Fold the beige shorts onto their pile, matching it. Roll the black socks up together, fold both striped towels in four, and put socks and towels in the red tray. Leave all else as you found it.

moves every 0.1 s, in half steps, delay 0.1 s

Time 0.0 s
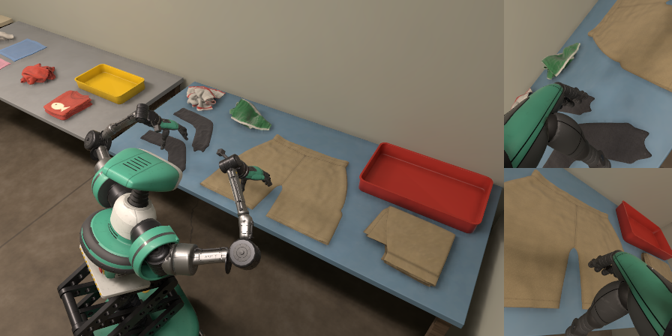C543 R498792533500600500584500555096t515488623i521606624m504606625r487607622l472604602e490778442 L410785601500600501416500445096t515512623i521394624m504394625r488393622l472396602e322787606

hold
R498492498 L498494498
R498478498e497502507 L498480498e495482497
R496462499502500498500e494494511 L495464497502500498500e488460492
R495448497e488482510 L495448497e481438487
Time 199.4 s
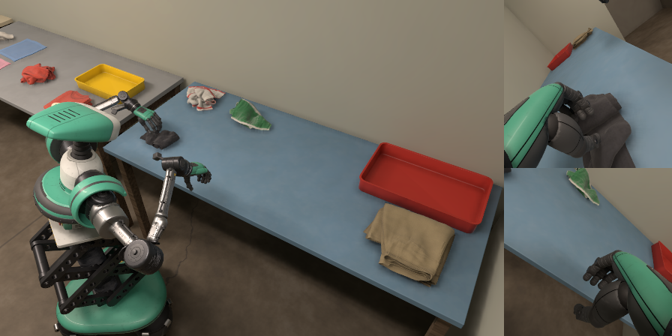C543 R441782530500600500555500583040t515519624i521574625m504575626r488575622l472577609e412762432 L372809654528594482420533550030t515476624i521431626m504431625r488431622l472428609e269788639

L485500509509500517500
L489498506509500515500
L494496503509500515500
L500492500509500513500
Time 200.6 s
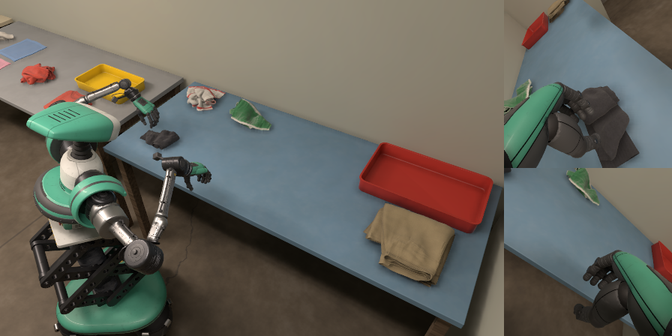C543 R441782530500600500555500583040t515519624i521574625m504575626r488575622l472577609e412762432 L368798656501600499415501553030t515476624i521431626m504431625r488431622l472428609e273771646

hold
L498500500
hold
L513500491503502504500t500505500i500495500m500495500r500494500l500494500
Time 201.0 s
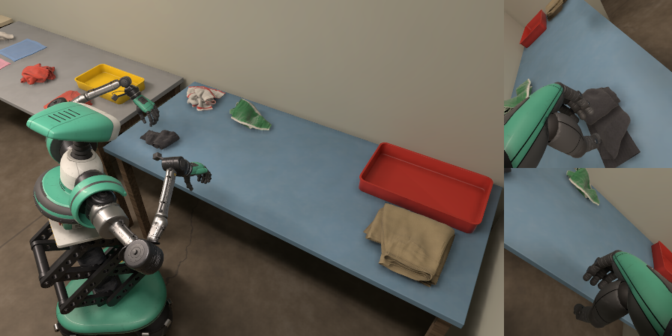C543 R441782530500600500555500583040t515519624i521574625m504575626r488575622l472577609e412762432 L368797656500600500415500553030t515476624i521431626m504431625r488431622l472428609e273769646

L536504477503502507500t500511500i500489500m500489500r500489500l501490500
L553506466504504511500t500515500i500485500m500485500r500486500l501487500
L556510463505502513500r500489500
L554512465505502513500e563408510
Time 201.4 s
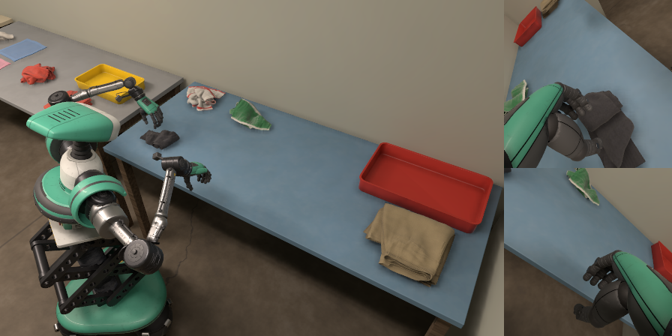C543 R441781530500600500555500583040t515519624i521574625m504575626r488575622l472577609e412762432 L374797652495600502416495554051t515486625i521420626m504420625r488420622l473418609e277758649

L549514470505502513500l499497500
L544516473505504513500
L538520476505504513500
L533520480505504513500
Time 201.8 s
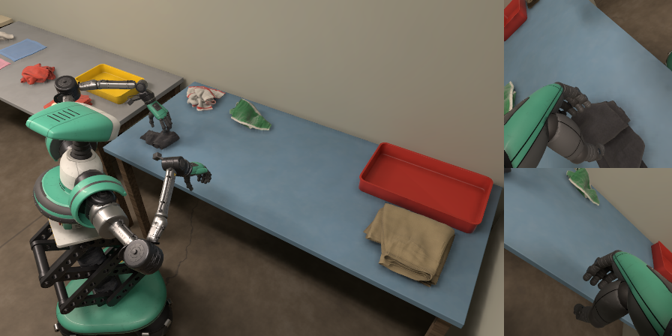C543 R441781530500600500555500583040t515519624i521574625m504575626r488575622l472577609e412762432 L384800646485599506418484555062t515492624i521415626m504415625r488414622l472412609e291741650

L526520485504502511500
L516522489504502509500
L509526492503502506500
L505530495503502504500
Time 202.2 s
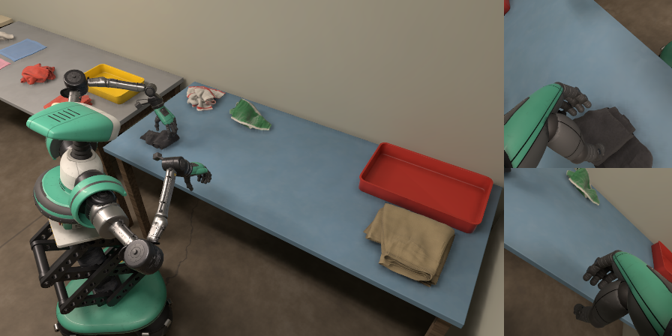C543 R441782530500600500555500583040t515519624i521574625m504575626r488575622l472577609e412762432 L389804643476597509421476557062t515492624i521415626m504415625r488414622l472412609e302735650

L504536497
L502536498
L500534498
L500528498
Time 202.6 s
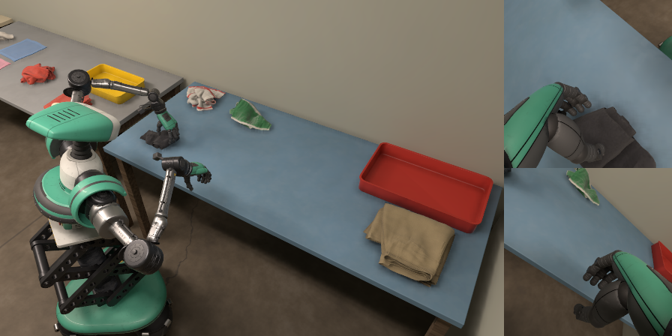C543 R441782530500600500555500583040t515519624i521574625m504575626r488575622l472577609e412762432 L390811642475596510422474557062t515492624i521415626m504415625r488414622l472412609e305736650

L500524500
L500518500
L500514500
L500508498
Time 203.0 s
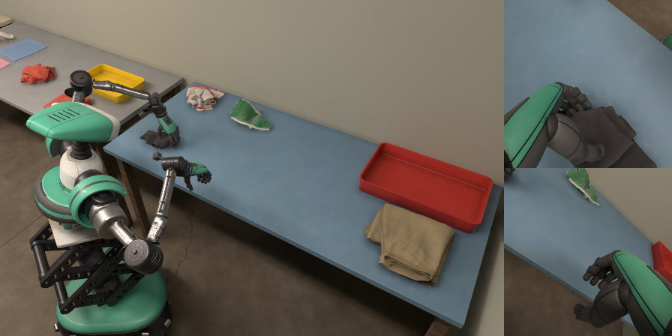C543 R441782530500600500555500583040t515519624i521574625m504575626r488575622l472577609e412762432 L390816642475596510422474557062t515492624i521415626m504415625r488414622l472412609e306737651

hold
L498504500
Lt501499500
Lm500498501
Lt501497500i500502500m500502501r500503500l500502500
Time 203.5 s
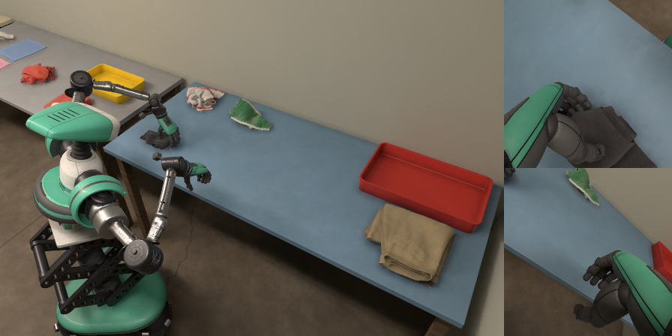C543 R441782530500600500555500583040t515519624i521574625m504575626r488575622l472577609e412762432 L390817642476596510422474557061t515492624i521415626m504416625r488414622l472412609e306737651

L496504503t500495500i500505500m500505501r500505500l500504500
L494504503t500495500l500504500
L493504503t500495500i500505500m500505500r500505500l500504500
L493504503t500496500i500505500m500505500r500505500l500504500
L493504505t500496500i500505500m500505500r500505500l500504500
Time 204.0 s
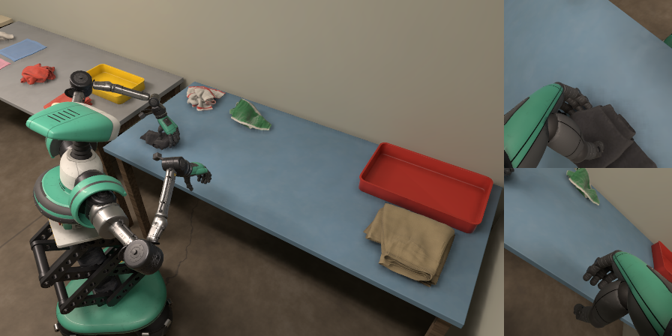C543 R441782530500600500555500583040t515519624i521574625m504575626r488575622l472577609e412762432 L390817642475596510422474557052t515488624i521421626m504421625r488419622l472417610e306738651

L493502505t500496500i500505500m500505500r500505500l500504500
L493502505t500496500i500505500m500505500r500505500l500504500
L493502503t500496500i500505500m500505500r500505500l500504500
L494502503t500495500i500505500m500505500r500505500l500504500
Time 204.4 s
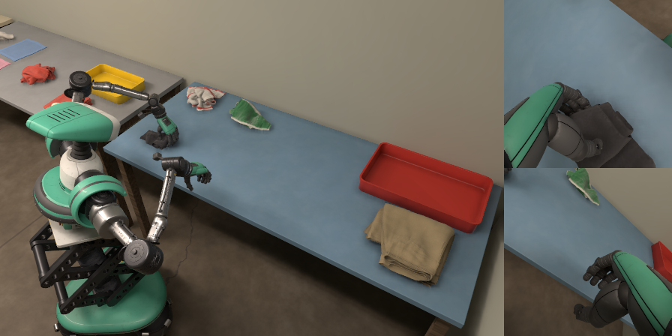C543 R441782530500600500555500583040t515519624i521574625m504575626r488575622l472577609e412762432 L389818643475596510422474557041t515484624i521427625m504428625r488426622l472422609e305738651

L494502503t500495500i500505500m500505500r500505500l500504500
L494502503t500495500i500506500m500505500r500505500l500504500
L494502503t500495500i500506500m500505500r500505500l500505500
L495502505t501495500i500506500m500505500r500506500l500505500
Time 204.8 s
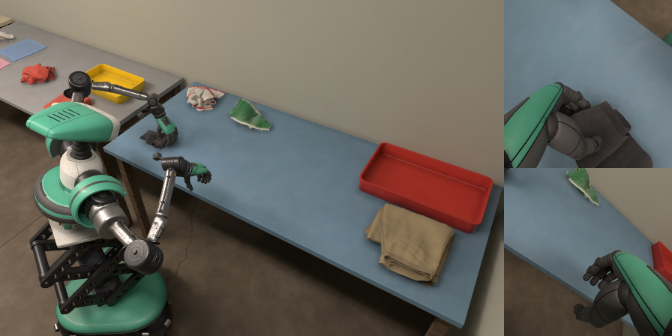C543 R441781530500600500555500583040t515519624i521574625m504575626r488575622l472577609e412762432 L388818644475596510422474557031t514479625i521433626m504433625r488432622l472427609e304738651

L493504505t501494500i500506500m500505500r500506500l500505500
L493504505t501494500i500507500m500505500r500506500l500506500
L493504503t500494500i500507500m500506500r500506500l500506500
L493504503t500493499i500508499m500506499r500506500l500506500
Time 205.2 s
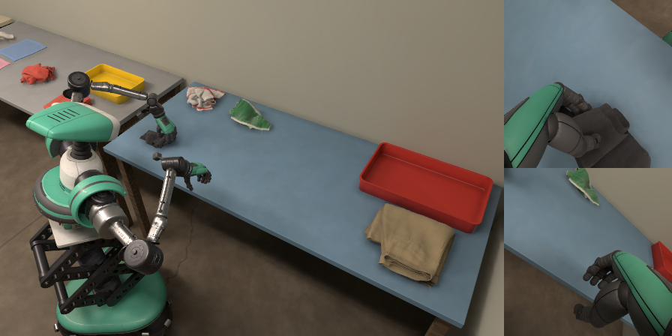C543 R441782530500600500555500583040t515519624i521574625m504575626r488575622l472577609e412762432 L387818644475596510422474557022t515476625i521439626m504439626r488439622l472434610e303739651

L493506503t500497500i500509499m500506500r500506499l501506500
L493506505i500509498m500506499r500506499l501506500
L493506505t500497499i499503498m500506499r500506499l500506500
L493506505i499502499m500506499r500505500l500506500
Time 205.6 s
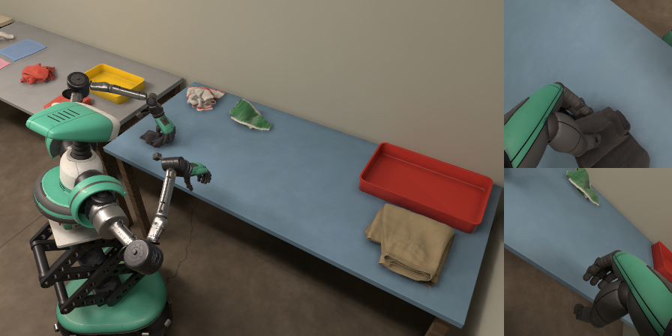C543 R441782530500600500555500583040t515519624i521574625m504575626r488575622l472577609e412762431 L386818645475596510422474557017t515477626i522445627m504445626r488445622l473442610e302739651

L493506505m500506500r500505500l500506500
L493506505m500506499r500505500l500505499
L493506505t500490499i500504499m500502499
L494506503t500483497i500507498m500503498
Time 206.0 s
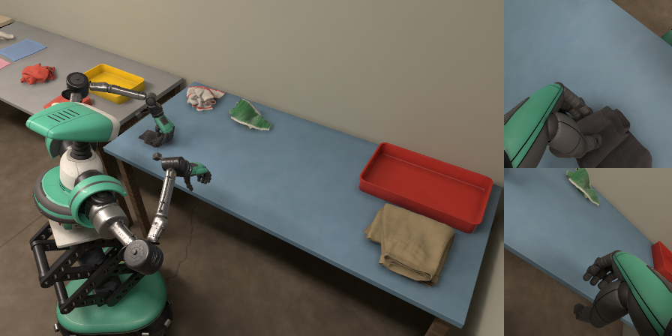C543 R441782530500600500555500583040t515519624i521574625m504575626r488575622l472577609e412762432 L385818646475596510422474557016t516478625i521446626m504449627r487451622l472449609e301740651

Lt501478495i499509496m501505497
Lt501478495i499510496
hold
hold
Lt500479494m500506497
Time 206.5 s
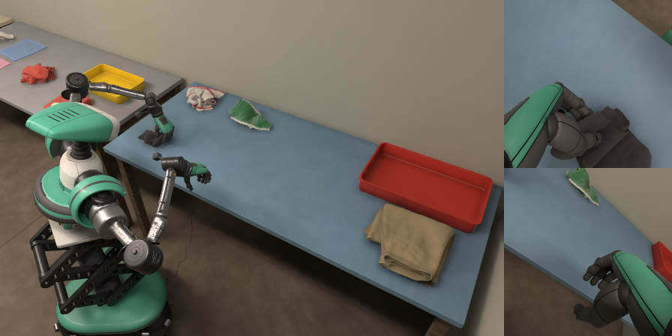C543 R441781530500600500555500583040t515519624i521574625m504575626r488575622l472577609e412762432 L385818646475596510422473557010t516474625i521448625m504450626r487452623l472451609e301740651

Li499509497
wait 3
Lt501479495
hold
Li500509497m501506498
hold
Lt501478494i500510496m501507497
Lm500507497
L496504501498500498500
L496492503492498491500
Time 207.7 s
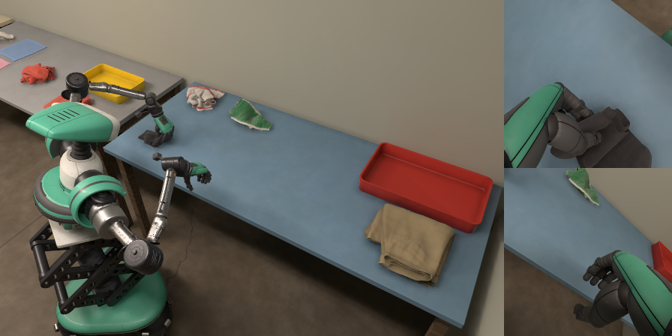C543 R441781530500600500555500583040t515519624i521574625m504575626r488575622l472577609e412762432 L385818646475596510422473557009t516474625i521450626m504450626r487452623l472451609e301740651

L494482503489498484500
L493476505486498480500
L493472505488500478500
L491472506488500480500t500479494
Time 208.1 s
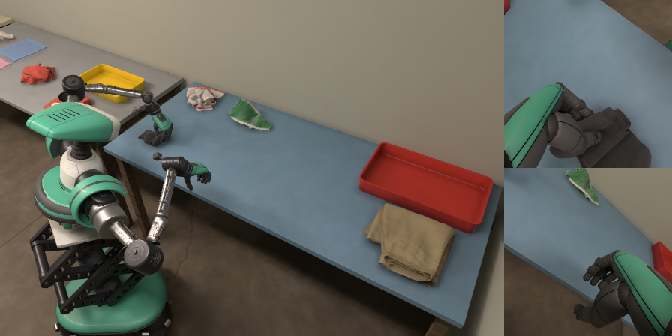C543 R441782530500600500555500583040t515519624i521574625m504575626r488575622l472577609e412762432 L384815647483598504420484557008t516473625i522449625m503451626r487452622l472451609e294744651

L491474504488498480500
L489478506486498480500
L489480508486498480500
L487482509486498480500
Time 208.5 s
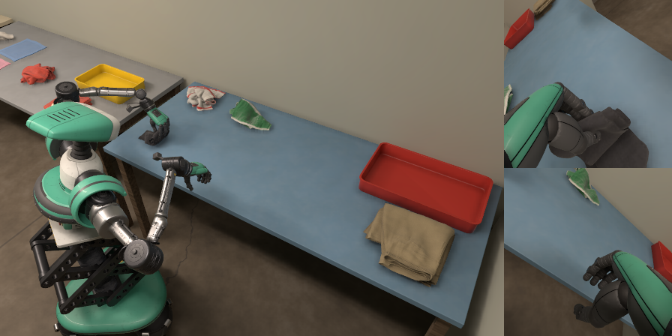C543 R441781530500600500555500583040t515519624i521574625m504575626r488575622l472577609e412762432 L383810647497600496418500558007t516472625i522449626m503450626r487452622l472451609e285752651

L485484509488498480500
L483484509488498480500
L480486512488498480500
L478486512488496480500
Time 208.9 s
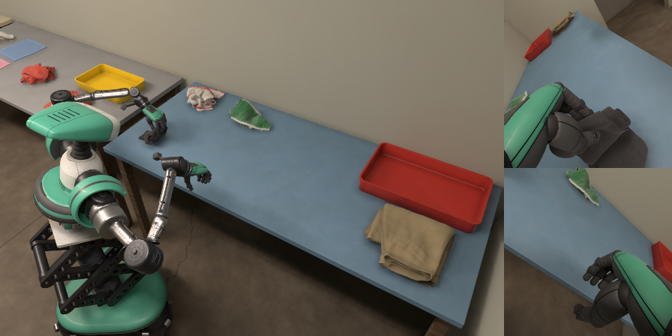C543 R441781530500600500555500583040t515519624i521574625m504575626r488575622l472577609e412762432 L380806649512598487419517556007t516472625i522449626m503450627r487452622l472451609e277761648

L478490512488496480500i498510496
L478494512488498480500
L478498514488498482500
L478500514489498484500
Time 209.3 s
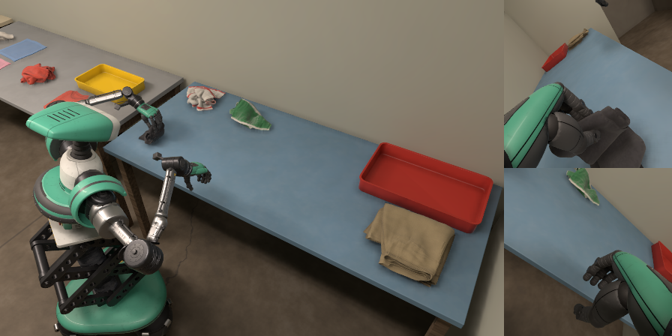C543 R441781530500600500555500583040t515519624i521574625m504575626r488575622l472577609e412762431 L376804651526594479421533552007t516471625i521448626m503450627r487452622l472451609e270772644

L478500512491496485500
L478502512493496487500
L478504512493498487500
L478506514493498487500
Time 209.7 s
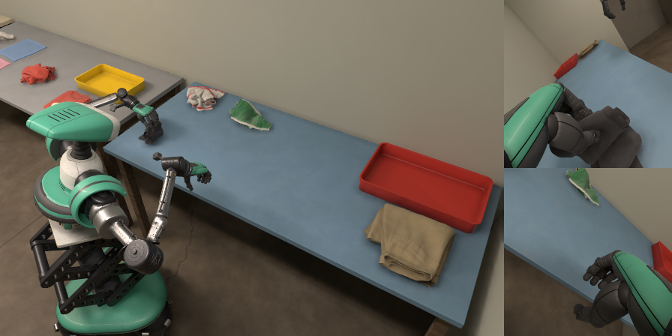C543 R441781530500600500555500583040t515519624i521574625m504575626r488575622l472577609e412762432 L372804654537589474424545548007t516471625i520448626m503450627r487452622l472451609e266781640

L478508514493498487500
L476512515493496487500
L476514513493496485500
L474516515493498485500
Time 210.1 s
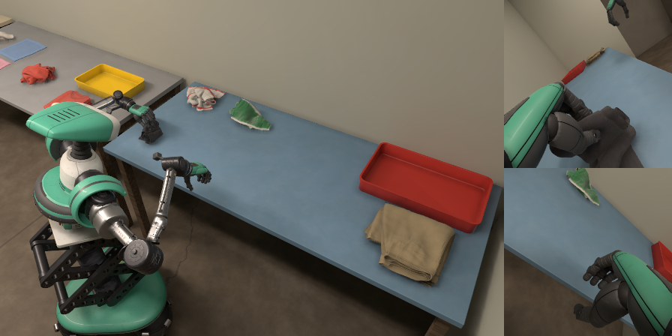C543 R441781530500600500555500583040t515519624i521574625m504575626r488575622l472577609e412762432 L368805657545584471428554544007t516471625i520448626m503450627r487452622l472451609e264787636

L478514512494498489500
L487510509
L496504501498500498500
hold
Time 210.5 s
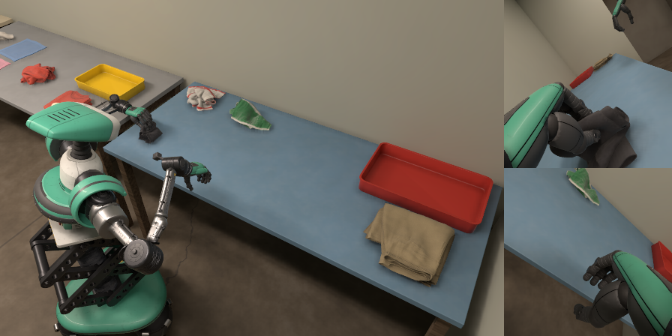C543 R441781530500600500555500583040t515519624i521574625m504575626r488575622l472577609e412762432 L364808659552579469432561541007t516471625i520448626m503450627r487452622l472451609e263793632

L500498500
hold
hold
hold
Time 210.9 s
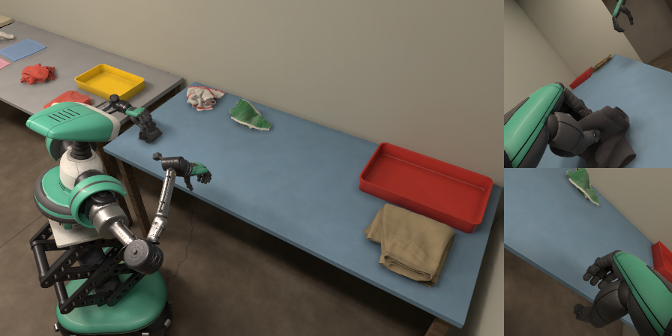C543 R441781530500600500555500583040t515519624i521574625m504575626r488575622l472577609e412762432 L364808659552579468432561541007t516471625i520448626m503450627r487452622l472451609e263793632

L500500500502500502500r500500499
L498498500503500506500t500488497i500503499m501500498r500494500l499494501
L498498500503500507500t499498499i501491500m501488499r500487500l499486501
L496498501505500507500t499505500i501484500m501486500r500484500l500480500
L496500503505500505500t499506500i500484499m500484499r500483500
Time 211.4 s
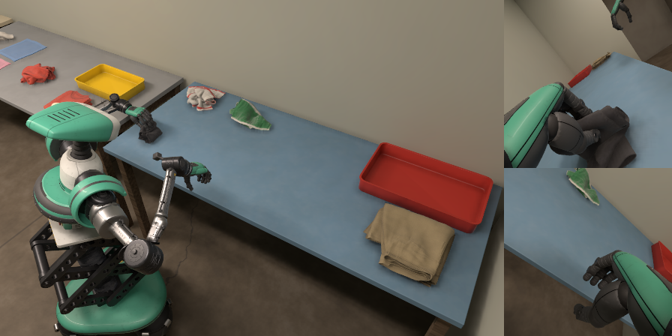C543 R441781530500600500555500583040t515519624i521574625m504575626r488575622l472577609e412762432 L364808659550581470431558542010t516470625i521445626m504445626r487446622l471444610e263792633

L494500503505500505500t499506499i500488498r500490500
L493500503503500507500t499502499i500496499m500495499l501497500
L493498503503500507500i500501500l501498500
L493498505503500507500i500502501m500501500
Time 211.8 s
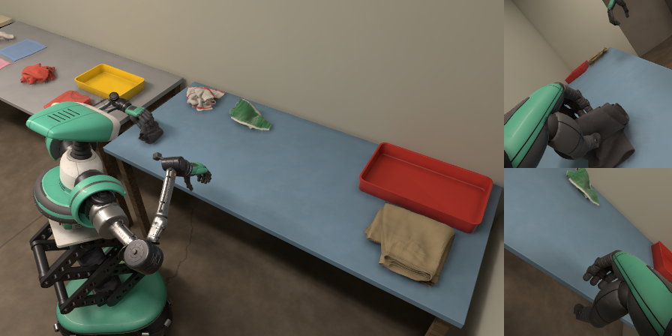C543 R441782530500600500555500583040t515519624i521574625m504575626r488575622l472577609e412762432 L363808660546584472428554544032t515476624i521429625m504430625r487431622l472429609e263790633

L493498505505500507500t501496500i500499500r500503500l500503500
L493500503505500507500t501491499i500500499m500502500
L491500504503500507500t501488498i500502499m500502499
L489498506504500509500t501492499r500501500
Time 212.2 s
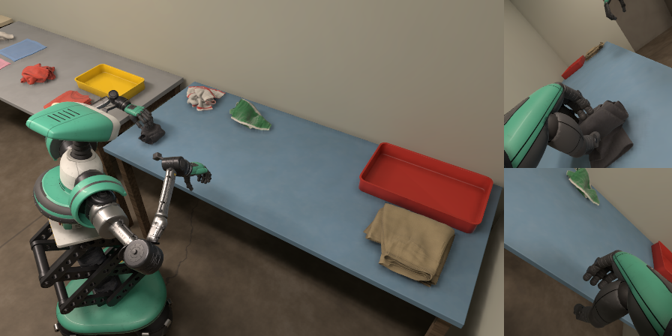C543 R441782530500600500555500583040t515519624i521574625m504575626r488575622l472577609e412762432 L361808661542587475425549545027t515472624i521430625m504431625r487433622l472431609e262789633

L489498508507500513500t500498500i500501500m500501500r500502500l500502500
L485500509509500515500t500502501
L483500509509500515500t499503501i500499501r500502500l500502500
L480500510509500515500t500503501m500501500
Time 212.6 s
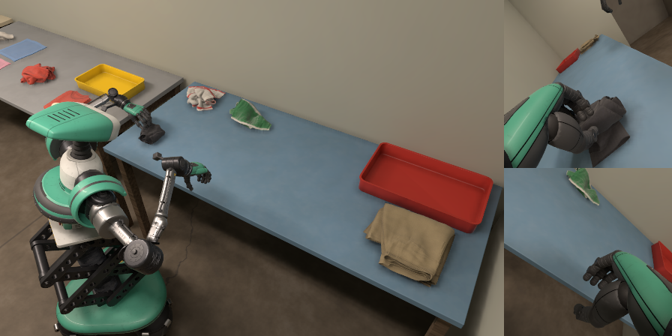C543 R441782530500600500555500583040t515519624i521574625m504575626r488575622l472577609e412762432 L359808663535591479422541547019t516466623i521432624m504433625r487435622l472433609e262787634

L480498512509500515500r500501500l500502500
L480500512509500515500t500508500m500498500r500494500l500495500
L482498512509500515500t500507500l500494500
L485498509509500515500
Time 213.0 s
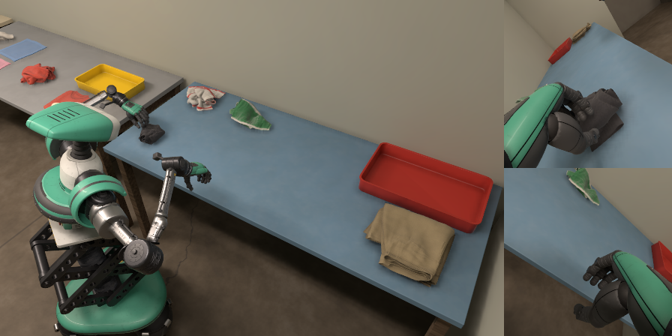C543 R441782530500600500555500583040t515519624i521574625m504575626r488575622l472577609e412762432 L354809665526595485418530549023t515470624i521431625m504433625r487435622l472433609e262785635

L489498506509500515500
L494498501509502513500
L498496500509502513500
L502488500506500511500
